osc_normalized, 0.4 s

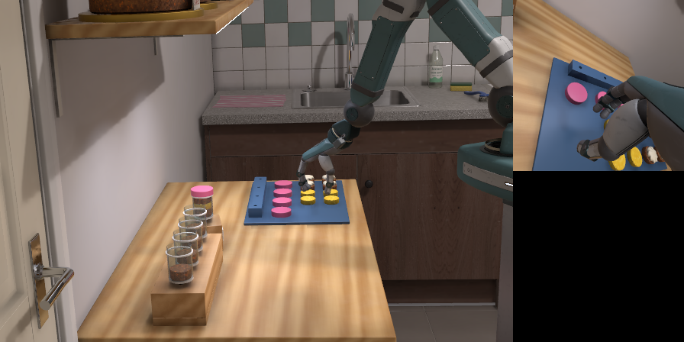R 322 -414 82, 1 0 -100, 50 -86 0, 50, tips 15 15 124, 21 79 125, 4 79 125. Base. Camera 1238 1236 643, -40 -88 -26, -91 42 -3

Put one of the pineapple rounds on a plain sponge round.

[-0.396, -0.331, -0.152, 0.005, 0.004, -0.248, -0.02, 0.000, 0.000, 0.000, 0.000, 0.000, 0.000, 0.000, 0.000, 0.000, 0.000, 0.000, 0.000]
